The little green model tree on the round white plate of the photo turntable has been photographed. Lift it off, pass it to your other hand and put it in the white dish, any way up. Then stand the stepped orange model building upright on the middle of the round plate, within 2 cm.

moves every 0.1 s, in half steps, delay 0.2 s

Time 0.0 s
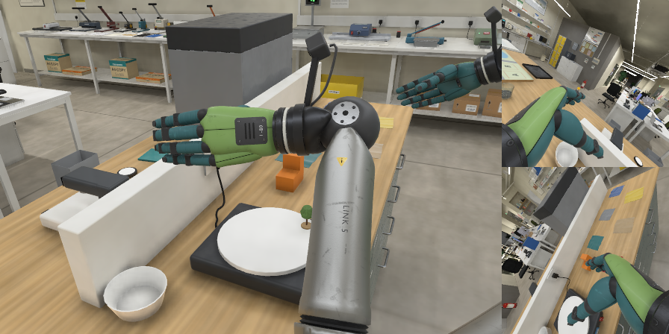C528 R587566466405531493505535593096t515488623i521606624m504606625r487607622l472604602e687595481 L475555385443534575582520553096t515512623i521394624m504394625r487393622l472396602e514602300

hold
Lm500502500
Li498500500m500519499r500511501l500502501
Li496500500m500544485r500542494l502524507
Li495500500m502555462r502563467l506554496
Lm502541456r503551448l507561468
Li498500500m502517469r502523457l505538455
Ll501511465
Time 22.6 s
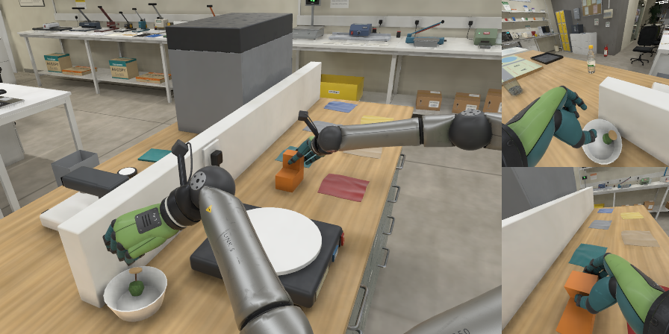C528 R528638532438572532545500589035t515521624i521571625m504571625r487571622l472568610e623590459 L437614393464583543587513547028t515483624i515423625m506457574r490460566l478461560e512602309

R500496500
R501478496
R500454488
R496434476
R492428459498496500500e522456523
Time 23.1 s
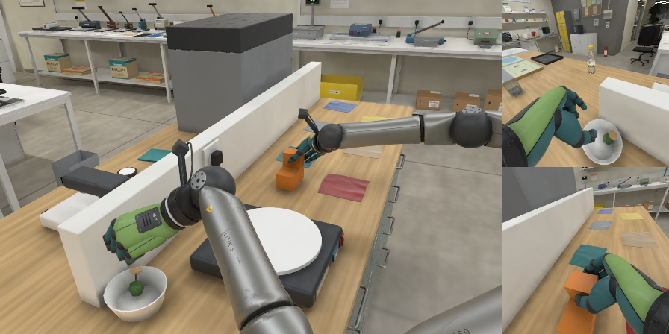C528 R528633530438572532545499589035t515521624i521571625m504571625r487571622l472568610e625588462 L437615393464583543587513547028t515483624i515423625m506457574r490460566l478461560e512602309

R487430441498490500500e526454524
R481436428500484500500e523460519
R475446417500480500500e516468514
R474456411500480500500e509474507
R471466405498478500500e502480502
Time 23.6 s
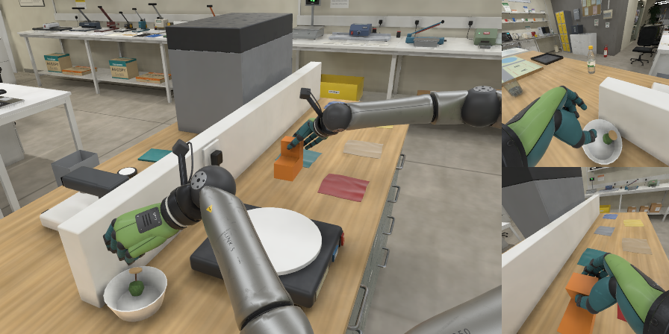C528 R525616516436572526538500593035t514521624i521571625m504571625r487571622l472568610e630579467 L437615393464583543587513547028t515483624i515423625m506457574r490460566l478461560e512602309

R469472404498478500500t503518496i499490498e498484498
R469482406500478500500e491488493
R467486402500478500500e486490490
R467492402498478500500e482494487
R467498400498478500500e479498483
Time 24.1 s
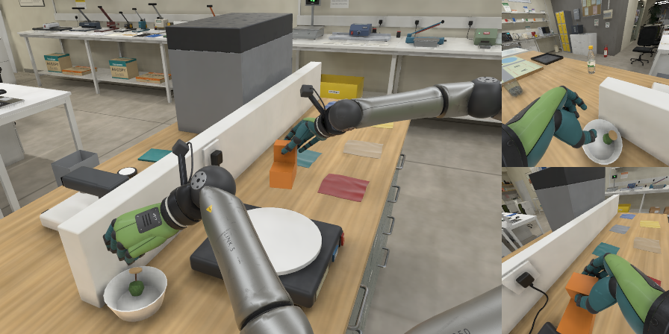C528 R516609487432572512517499599035t515521624i521571625m504571625r487570622l472568610e630573466 L437615393464583543587513547028t515483624i515423625m506457574r490460566l478461560e512602309

R467504404500480500500e477502481
R467510404500480500500e475506480
R467516406498480500500
R470522411498482500500e472534476
R474528425500488500500e474540474
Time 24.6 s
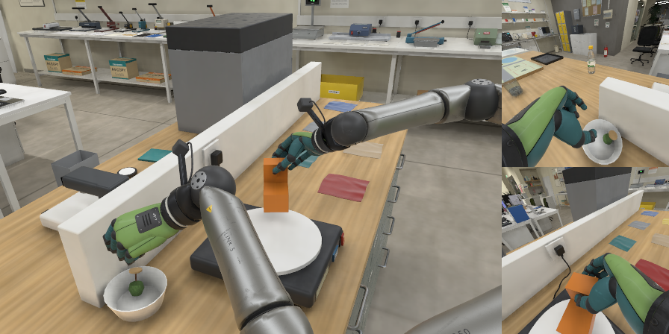C528 R508611459431572498497500600035t515521624i521571625m504571625r487570622l472568610e623574461 L437615393464583543587513547028t515483624i515423625m506457574r490460566l478461560e512602309

R479534439500492500500e476530473
R486534462
R495530481
R499518492
hold
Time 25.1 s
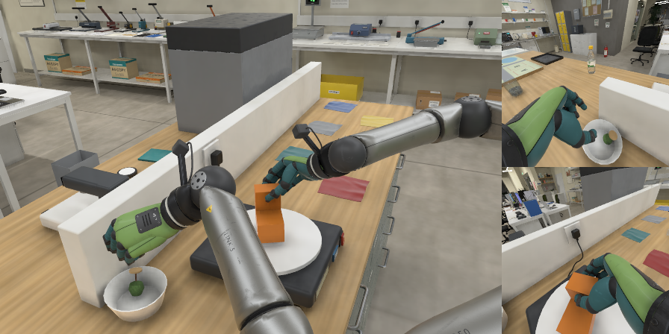C528 R503618445431572494491500600035t515521624i521571625m504571625r487570622l472568610e618581455 L437615393464583543587513547028t515483624i515423625m506457574r490460566l478461560e512602309

R500500500
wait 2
R500502500
R500504500
R500508500t501518496i500489497
R500510500
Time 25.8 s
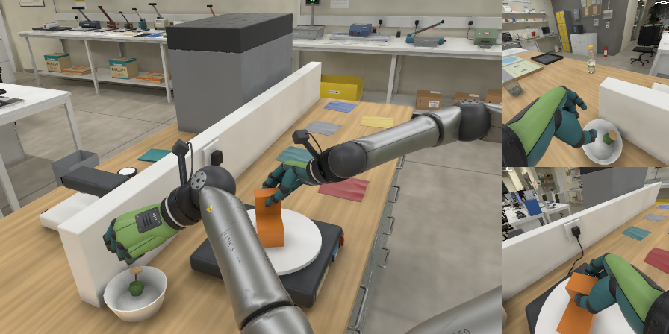C528 R503620445431572493491500600035t515521624i521571625m504571625r487570622l472568610e617583455 L437615393464583543587513547028t515483624i515423625m506457574r490460566l478461560e512602309

R500498500
R500498500
hold
hold
hold
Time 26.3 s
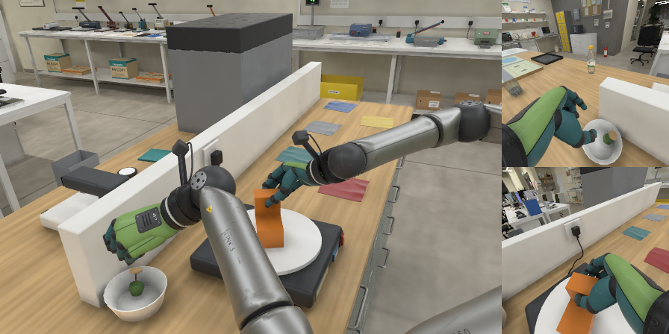C528 R503621445431572493491500600035t515521624i521571625m504571625r487570622l472568610e617583455 L437615393464583543587513547028t515483624i515423625m506457574r490460566l478461560e512602309

hold
Rt500516497i499491498r501498500
Rt500507499i500496500m500499500r500499500
Rt500499500i500501500m500501500r500501500
Rl500501500
Rt501499500i500502500m500502500r500502500l500503500
Rt501498500i500502500m500503500r500503500l500504500
Rt500496500i500505500m500505500r500505500l500506500
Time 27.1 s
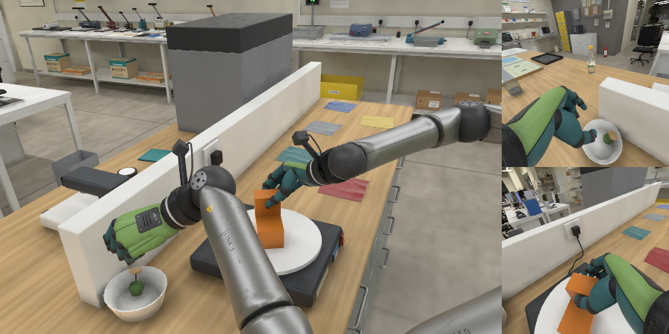C528 R503621444431572493491500600039t515518625i521573625m504572625r488572622l472569610e617583455 L437615393464583543587513547028t515483624i515423625m506457574r490460566l478461560e512602309

Rt500491500i500510500m500510500r500511500l500515500
Rt500487500i500514500m500514500r500515500l500518499
Rt500484500i500517500m500517500r500517500l500518497
Rt500486500i500515500m500515500r500516500l500513496
hold
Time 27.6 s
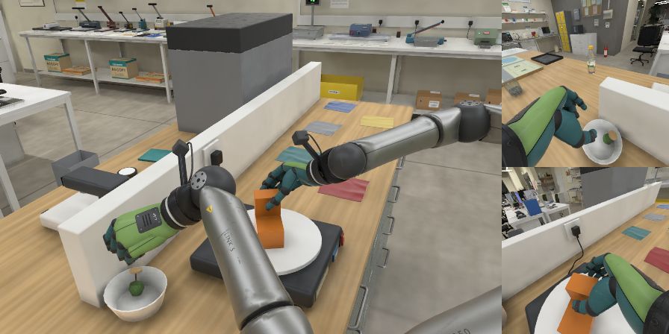C528 R503620444431572493491500600063t515508625i521586625m504586625r487586622l472588609e617583455 L437615393464583543587513547028t515483624i515423625m506457574r490460566l478461560e512602309

Rl500504498
hold
hold
hold
hold
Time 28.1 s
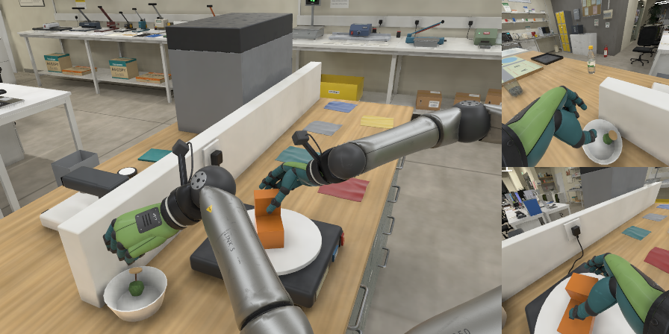C528 R503621445431572493491500600087t515496625i521598625m504598625r487599622l473596606e617583455 L437615393464583543587513547028t515483624i515423625m506457574r490460566l478461560e512602309

hold
R502500500
R510488500
R521470503
R533452507
R544438510e533464533
R553430514e542458538
R559428517e546460539
